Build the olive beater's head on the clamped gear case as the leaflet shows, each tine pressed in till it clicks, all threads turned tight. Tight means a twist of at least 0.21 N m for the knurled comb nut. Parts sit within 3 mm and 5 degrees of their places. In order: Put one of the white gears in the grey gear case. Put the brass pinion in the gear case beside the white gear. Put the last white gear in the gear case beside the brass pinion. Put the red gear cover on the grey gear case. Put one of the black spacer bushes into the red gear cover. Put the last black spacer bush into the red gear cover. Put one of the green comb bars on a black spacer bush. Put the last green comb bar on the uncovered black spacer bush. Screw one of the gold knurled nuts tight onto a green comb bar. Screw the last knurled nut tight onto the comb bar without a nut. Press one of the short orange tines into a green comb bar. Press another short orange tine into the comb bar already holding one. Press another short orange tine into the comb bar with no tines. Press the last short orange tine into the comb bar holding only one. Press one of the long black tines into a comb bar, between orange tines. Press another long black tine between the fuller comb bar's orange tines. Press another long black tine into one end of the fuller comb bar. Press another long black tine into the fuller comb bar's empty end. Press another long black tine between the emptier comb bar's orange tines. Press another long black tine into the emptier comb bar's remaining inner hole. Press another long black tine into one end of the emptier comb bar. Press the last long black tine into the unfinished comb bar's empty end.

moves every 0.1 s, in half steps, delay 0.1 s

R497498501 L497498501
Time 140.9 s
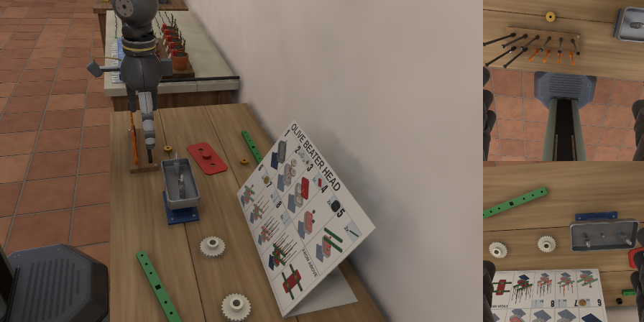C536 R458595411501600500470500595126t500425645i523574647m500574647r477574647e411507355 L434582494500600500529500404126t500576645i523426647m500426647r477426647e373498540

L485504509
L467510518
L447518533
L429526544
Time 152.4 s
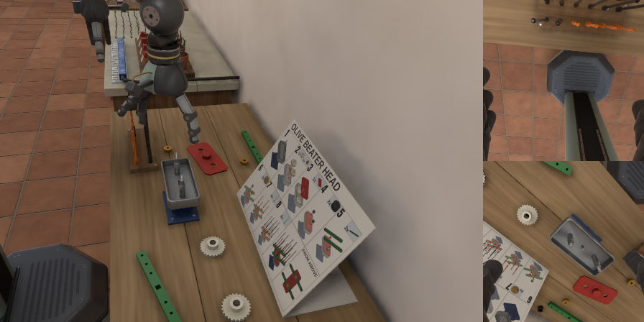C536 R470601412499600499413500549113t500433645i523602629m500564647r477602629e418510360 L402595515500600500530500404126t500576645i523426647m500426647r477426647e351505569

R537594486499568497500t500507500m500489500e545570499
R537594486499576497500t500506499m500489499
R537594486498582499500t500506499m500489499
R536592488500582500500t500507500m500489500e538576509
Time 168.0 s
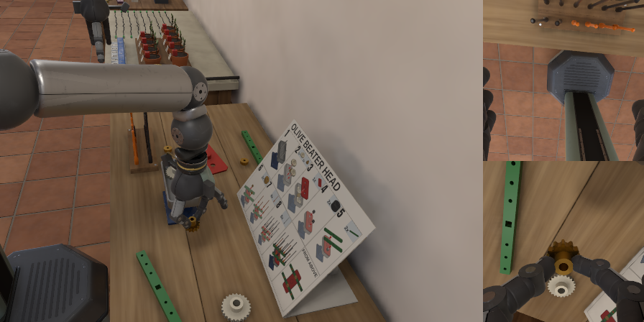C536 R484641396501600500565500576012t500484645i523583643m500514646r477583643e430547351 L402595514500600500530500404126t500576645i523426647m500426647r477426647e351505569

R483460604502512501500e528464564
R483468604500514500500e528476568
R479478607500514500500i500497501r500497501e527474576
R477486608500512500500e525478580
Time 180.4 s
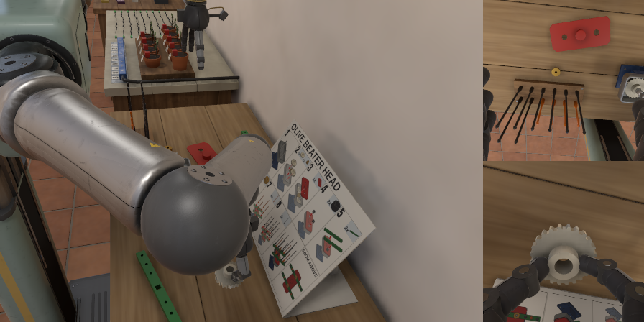C536 R505660377500600500435500576023t500479644i523588640m500520646r477588640e498556313 L473595515500600500529500404126t500576645i523426647m500426647r477426647e408514549

R463440584500424500500i500495503r500495503
R462444582500422500500
R464438583502418501500i500498501r500498501e532436589
R465440581502418501500e523426590
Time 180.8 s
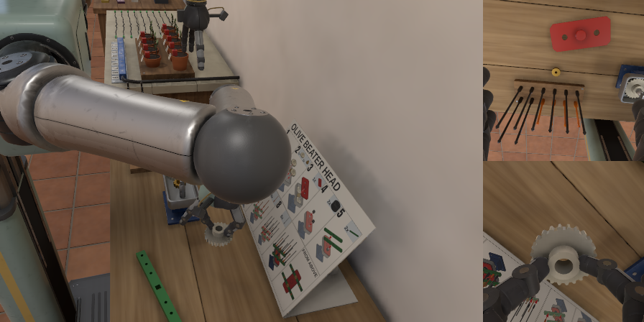C536 R498649393501600500406501535023t500479644i523583643m500520646r477583643e505550326 L473595515500600500529500404126t500576645i523426647m500426647r477426647e408514549

R467440582500420500500e517438592
R466442583500420500500e513450592
R465448585502422501500e505454590
R464454587502426501500e501462593
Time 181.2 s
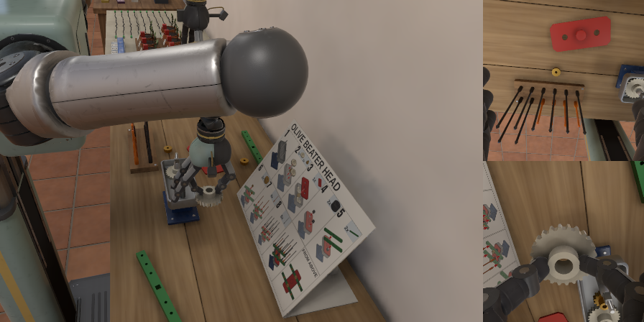C536 R491636411500600500403500474023t500479644i523581644m500520646r477581644e509535347 L473595515500600500529500404126t500576645i523426647m500426647r477426647e408514549

R463464589500434500500e500472597
R463476589502440501500e495482597
R469496578502452501500e494494585
R475510563502464501500
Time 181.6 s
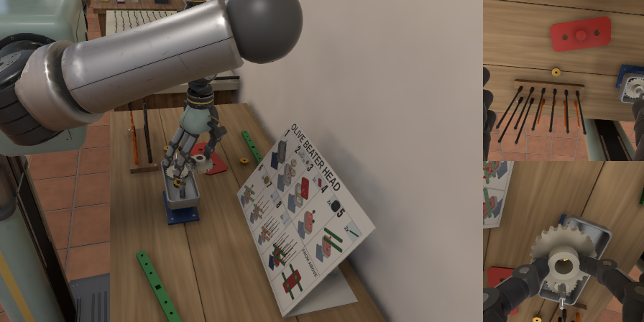C536 R484628431500600500429500429023t500479644i523581644m500520646r477581644e509528368 L473595515500600500529500404126t500576645i523426647m500426647r477426647e408514549

R485522537502476501500
R492526516502484501500
R497518503
hold
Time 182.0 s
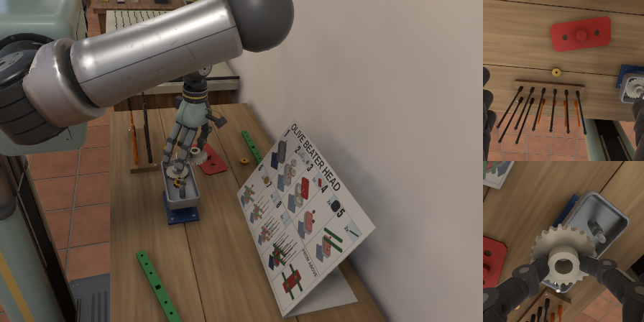C536 R480632441500600500446500416023t500479644i523581644m500520646r477581644e508530380 L473595516500600500529500404126t500576645i523426647m500426647r477426647e408514549

hold
hold
hold
hold
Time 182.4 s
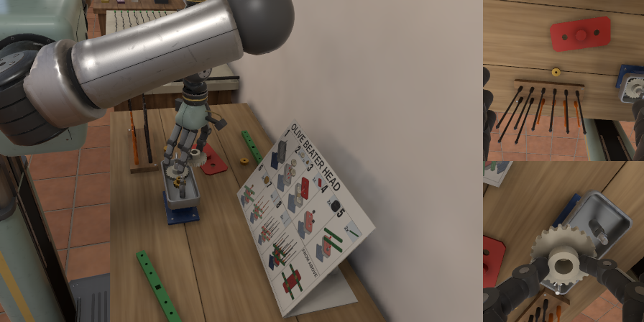C536 R480633441500600500446500416023t500479644i523581644m500520646r477581644e508531380 L473595515500600500529500404126t500576645i523426647m500426647r477426647e408514549

hold
R500500496
hold
hold
hold
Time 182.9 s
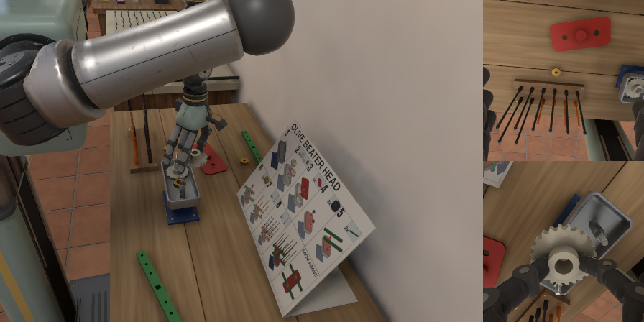C536 R480633441500600500446500416023t500479644i523581644m500520646r477581644e508531380 L473595515500600500529500404126t500576645i523426647m500426647r477426647e408514549

R490498484
R479500468
R473502459
R471506458
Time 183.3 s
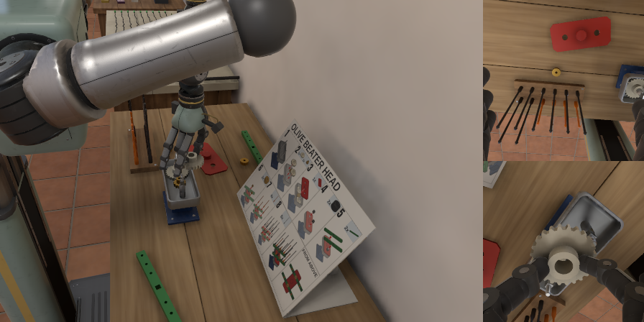C536 R478634437500600500446500416023t500479644i523581644m500520646r477581644e509531378 L473595515500600500529500404126t500576645i523426647m500426647r477426647e408514549

R477512465
R483518475
R491518487
R496514494
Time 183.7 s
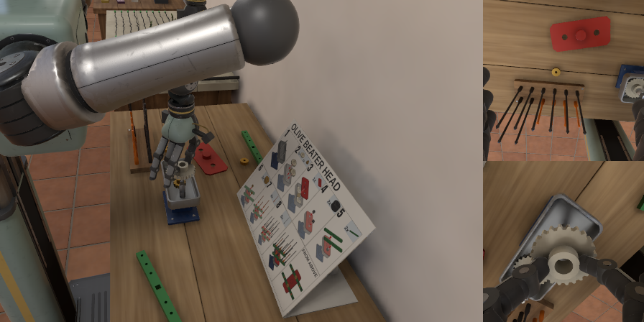C536 R473637431499600500446500416023t500479644i523581644m500520646r477581644e510533375 L473595515500600500529500404126t500576645i523426647m500426647r477426647e408514549

R499512497
R498514499
R498524499
R499532497e503518512
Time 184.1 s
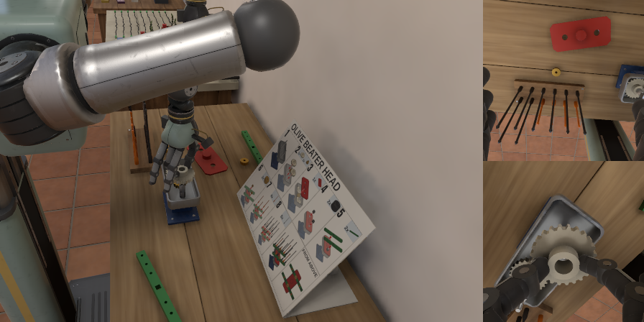C536 R473641431499600500446500416023t500479644i523581644m500520646r477581644e511537376 L473595515500600500529500404126t500576645i523426647m500426647r477426647e408514549

R499536497
R496536498
R497536497
R499536497
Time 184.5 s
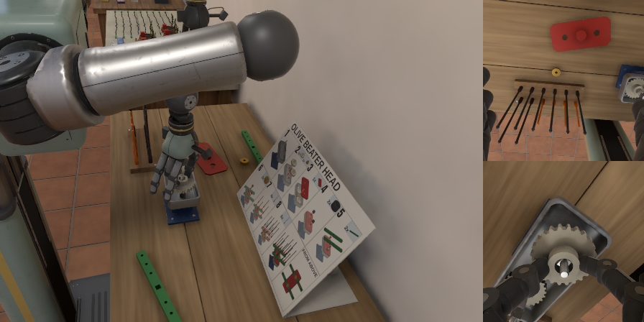C536 R473648431499600500446500416023t500479644i523581644m500520646r477581644e511541379 L473595515500600500529500404126t500576645i523426647m500426647r477426647e408514549

R498536499
R499534497
R499526497
R499514497
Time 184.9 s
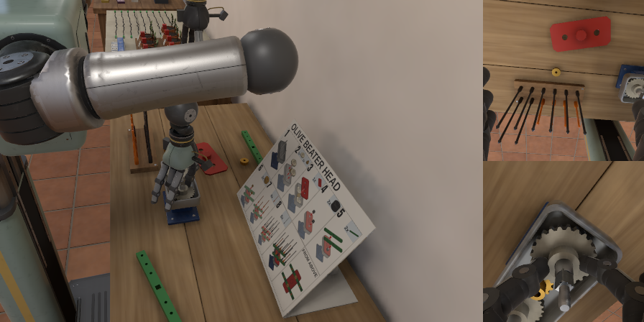C536 R473656431499600500446500416023t500479644i523581644m500520646r477581644e513547380 L473595515500600500529500404126t500576645i523426647m500426647r477426647e408514549

hold
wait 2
Li500495498r500495498
Li500487494r500487494
Li500477487r500477487
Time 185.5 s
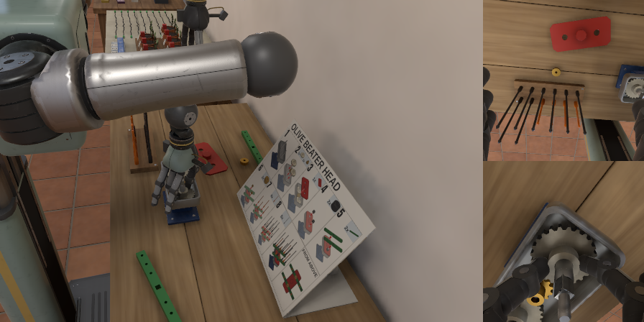C536 R473657430499600500446500416023t500479644i523581644m500520646r477581644e513549381 L473595515500600500529500404126t500576645i523425646m500426647r477425646e408514549

hold
Li500484489r500484489
Li500490492r500490492
hold
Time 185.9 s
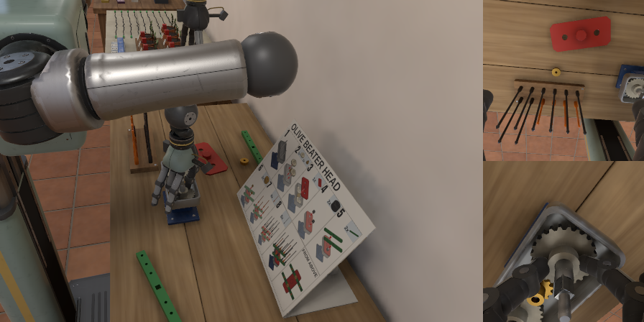C536 R473657430499600500446500416023t500479644i523581644m500520646r477581644e513549381 L473595515500600500529500404126t500576645i523403634m500426647r477403634e408514549

hold
Rt500506498i500499500m500489496r500499500 L501522494t500498500m500502500
Rt500502499m500496499 L505548489500504500500t500495500m500505500
R498496499t500499500i500501500m500501500r500501500 L510574487500508500500t500492500m500508500
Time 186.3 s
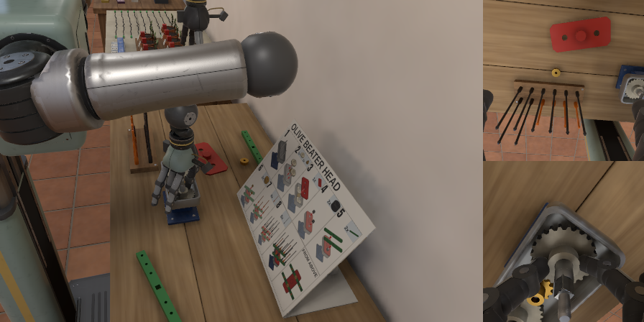C536 R473657430499600500446500416023t500479644i523581644m500520646r477581644e513548381 L473597515500600500529500404126t500575645i523399630m500426647r477399630e408515550

R499490497i500501500r500501500 L513592486500510500500t500490500m500510500
R500474496t500499500m500501500 L513602486500514500500t500489500m500511500e550530501
R505456489t500499500m500501500 L512604484501516498500t500491500m500511500e553544505
R521442472t500497500i500501499m500503500r500501499 L513602482501518498500t500493500m500511500e557564511
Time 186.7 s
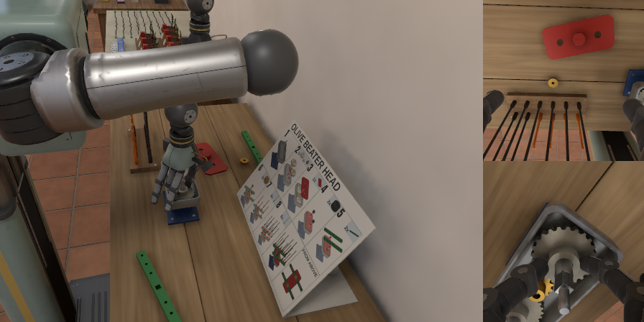C536 R473655430499600500446500416026t500477645i523582644m500522646r477582644e513547380 L476617513499600500522500402110t500565645i523399630m500438647r477399630e417521551

R539438454t500493500i500510494m500507500r500510494 L513602482501518498500t500494500m500511500e556578513
R553442438t500493500i500515490r500512492 L514604484501518498500t500494500m500511500e553574505
R559448428i500516489r500513491 L514604484501518498500t500493499m500511500e548576500
R563450421498500499500i500511492r500511492 L514604484501516498500t500492499m500511500e545578499
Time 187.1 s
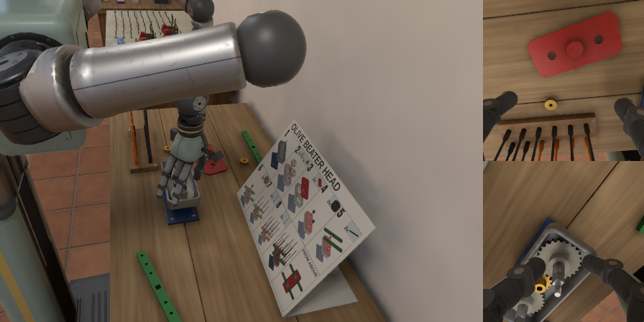C536 R481642422500600500446500416036t500473645i523589640m500527646r477588640e511537364 L480640509500600500508500400089t500557646i523399630m500450647r477399630e430536552

R561452420i500508493r500510492 L512600484501514498500t500492499m500512500e543580493
R559454419i500505496r500508494 L509590489500510500500t500492500m500510500e535570492
R557456419 L506578492498506499500t500491500m500505500e527552490
R559458415i500502498 L503560495501504498500t500491500m500504500e523536489
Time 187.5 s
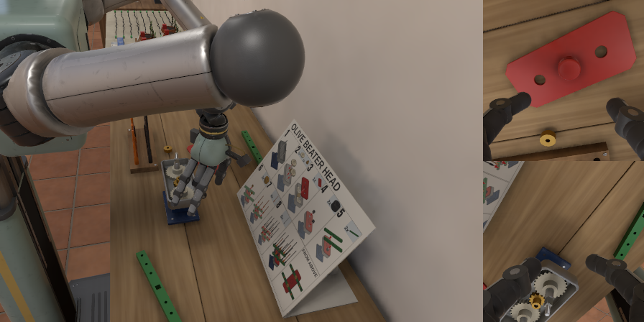C536 R495632405500600500446500416041t500470645i523600631m500529646r477600631e505531338 L483662506499600500497500400068t500549645i523399630m500463647r477399630e439552551

R560466413 L502540496t500491500
R560478413499500497500 L501520498t500491500
R561490416e460518433 Lt500496500i500499499m500508499r500499499
R551504427i500502498e469518453 Lt500484497i500501501m500526492r500501501
